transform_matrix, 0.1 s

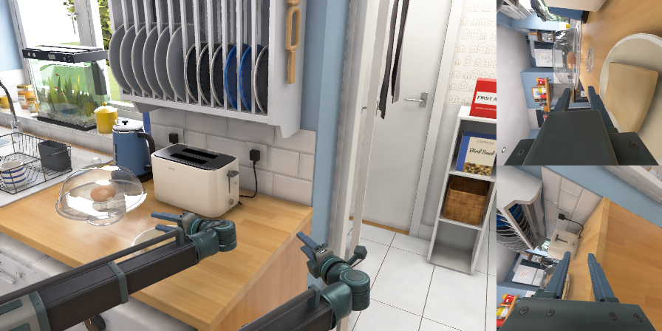R 834 -246 995, 64 76 -13, 14 -27 -95, 34. L 715 164 999, 1 99 -12, 14 -12 -98, 34. Camera -3 -570 1592, 79 47 -39, 51 -86 0
right matrix: 0.760 0.137 0.635 0.834 -0.587 -0.275 0.762 -0.246 0.279 -0.952 -0.129 0.995; gripper: 0.034
left matrix: 0.991 0.136 0.006 0.715 0.010 -0.119 0.993 0.164 0.136 -0.984 -0.119 0.999; gripper: 0.034

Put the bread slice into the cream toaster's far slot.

right matrix: 0.712 0.115 0.693 0.802 -0.645 -0.283 0.710 -0.291 0.278 -0.952 -0.127 0.995
left matrix: 0.987 0.163 0.001 0.737 0.024 -0.149 0.989 0.159 0.162 -0.975 -0.151 0.990
